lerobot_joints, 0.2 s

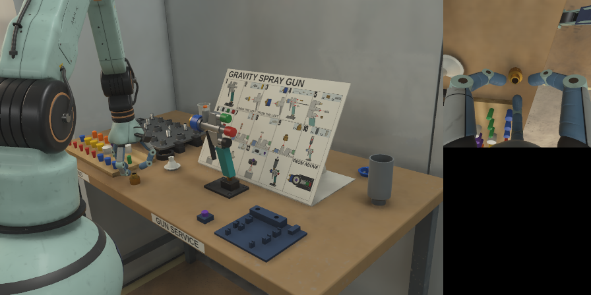R joints -41 31 122 -16 22 -101, 284 273 818, 0 0 -100, -92 40 0, 40, tips 0 -28 132, 24 14 132, -24 14 133. Torso joints 260. Base. Camera -231 -690 1268, 62 70 -35, 73 -68 -7
{"j1.pos": -41.0, "j2.pos": 30.8, "j3.pos": 121.6, "j4.pos": -15.7, "j5.pos": 22.0, "j6.pos": -101.4, "grip.pos": 28, "thumb_x.pos": 0.0, "thumb_y.pos": -28.1, "thumb_z.pos": 132.3, "index_x.pos": 24.5, "index_y.pos": 13.9, "index_z.pos": 132.2, "middle_x.pos": -23.9, "middle_y.pos": 14.2, "middle_z.pos": 132.5, "t1.pos": 259.7, "forward.pos": 0.0, "left.pos": 0.0, "turn_left.pos": 0.0}

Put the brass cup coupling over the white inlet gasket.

{"j1.pos": -40.3, "j2.pos": 33.7, "j3.pos": 121.0, "j4.pos": -17.3, "j5.pos": 19.5, "j6.pos": -100.4, "grip.pos": 28, "thumb_x.pos": 0.0, "thumb_y.pos": -27.1, "thumb_z.pos": 131.7, "index_x.pos": 24.7, "index_y.pos": 14.0, "index_z.pos": 132.3, "middle_x.pos": -24.0, "middle_y.pos": 14.3, "middle_z.pos": 132.5, "t1.pos": 259.6, "forward.pos": 0.0, "left.pos": 0.0, "turn_left.pos": 0.0}
